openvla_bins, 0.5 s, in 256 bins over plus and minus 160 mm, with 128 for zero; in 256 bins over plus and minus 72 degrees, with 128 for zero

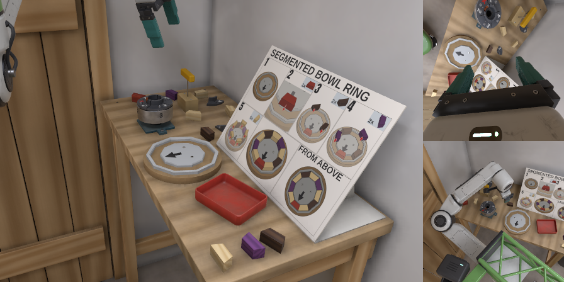R -111 -265 939, 21 70 68, 29 -71 64, 94. Base. Camera 527, 4 -88 -48

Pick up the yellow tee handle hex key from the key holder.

144 106 221 125 105 108 255 128 128 128
